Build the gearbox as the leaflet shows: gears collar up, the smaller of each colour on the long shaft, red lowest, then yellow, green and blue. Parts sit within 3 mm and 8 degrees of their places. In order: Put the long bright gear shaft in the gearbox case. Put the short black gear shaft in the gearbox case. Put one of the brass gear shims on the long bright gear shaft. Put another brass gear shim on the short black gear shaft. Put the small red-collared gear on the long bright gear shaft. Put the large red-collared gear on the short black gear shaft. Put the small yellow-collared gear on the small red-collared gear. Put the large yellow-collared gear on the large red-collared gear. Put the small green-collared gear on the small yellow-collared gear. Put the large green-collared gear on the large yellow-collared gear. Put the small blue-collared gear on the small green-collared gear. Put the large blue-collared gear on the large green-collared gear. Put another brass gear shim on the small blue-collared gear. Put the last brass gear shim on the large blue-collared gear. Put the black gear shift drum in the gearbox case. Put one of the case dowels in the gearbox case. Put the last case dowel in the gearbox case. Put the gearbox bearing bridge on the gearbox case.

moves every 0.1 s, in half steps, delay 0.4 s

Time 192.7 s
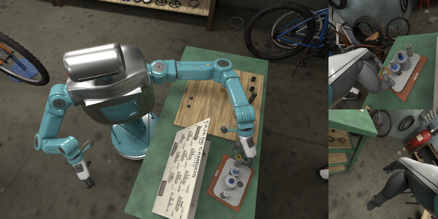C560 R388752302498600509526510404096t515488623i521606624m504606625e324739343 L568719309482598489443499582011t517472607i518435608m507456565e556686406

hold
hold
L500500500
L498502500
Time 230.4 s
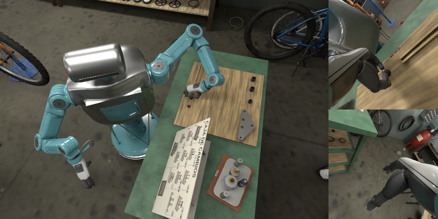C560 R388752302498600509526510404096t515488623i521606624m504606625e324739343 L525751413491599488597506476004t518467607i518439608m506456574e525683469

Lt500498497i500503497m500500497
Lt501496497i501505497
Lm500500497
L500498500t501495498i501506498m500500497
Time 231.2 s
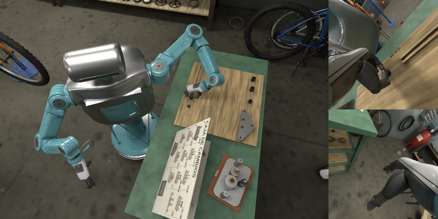C560 R388752302498600509526510404096t515488623i521606624m504606625e324739343 L524751413491599488597506476000t518465606i519444608m506456571e525683469

L500480500m500500497
L500486500t500497499i500504498m500500497
Lt500498499i500503498m500499498
Lm500499500
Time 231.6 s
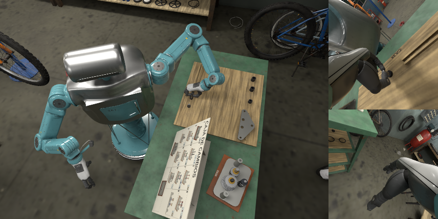C560 R388752302498600509526510404096t515488623i521606624m504606625e324739343 L524749413491599488597506476000t518465606i519445608m506456567e525682470

Lm500500501
L502498498500498500500m500500502
L507488491500492500500e500506500
L515478481500486500500t501497499
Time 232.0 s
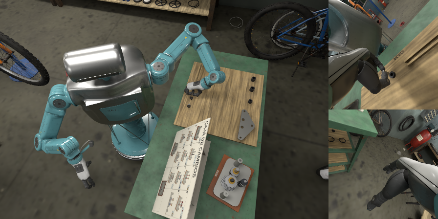C560 R388752302498600509526510404096t515488623i521606624m504606625e324739343 L525746413491599488597506476000t518465606i519445608m506456564e524682470

L527474469500476500500i501504498
L535474455500468500500m500500499
L540474448500464500500t500496498
L543476446500464500500
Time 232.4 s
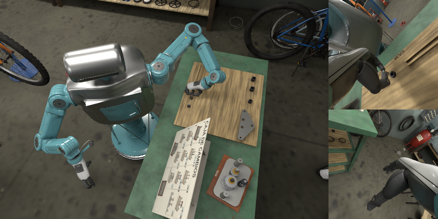C560 R388752303498600509526510404096t515488623i521606624m504606625e324739343 L525745412491599487598506479000t517465606i519445608m506456565e524682470

L543480444500464500500t500495498i500505498m500500499
L543482444500462500500i501505497
L543482444500462498500t501494498i501506497m500499499e523508480
L543482444500464498500t501493497
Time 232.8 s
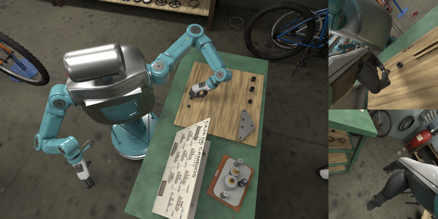C560 R388752302498600509526510404096t515488623i521606624m504606625e324739343 L532739403494599486600506500000t518465606i519445608m506456565e528682467

L543482442498464500500
L542484440498462500500m500500499
L540484440500462498500
L538482441500462498500
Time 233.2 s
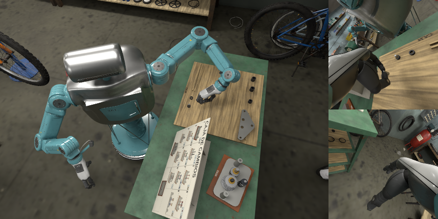C560 R388752302498600509526510404096t515488623i521606624m504606625e324739343 L541735391498599486596506527000t518465606i519445608m506455564e534682462

L536482439500464500500
L534484435500464500500
L531484434500462498500
L529482434500462498500
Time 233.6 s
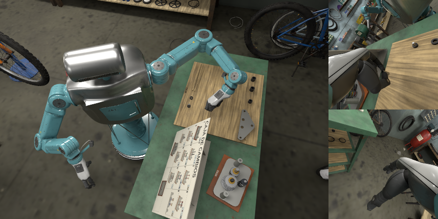C560 R388752303498600509526510404096t515488623i521606624m504606625e324739343 L551731378502599486585506552000t518465606i519445608m506455563e539682456

L529482434498464498500
L527482432498464498500
L525482433500462498500
L523482431500462500500i502507496
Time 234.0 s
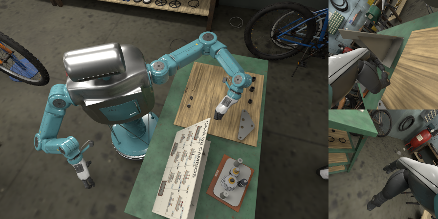C560 R388752302498600509526510404096t515488623i521606624m504606625e324739343 L558728365506599487568505573000t518465606i519445608m506455562e544681450

L521484431500462500500
L518484430500464498500
L516484428500464498500
L516486428500462500500
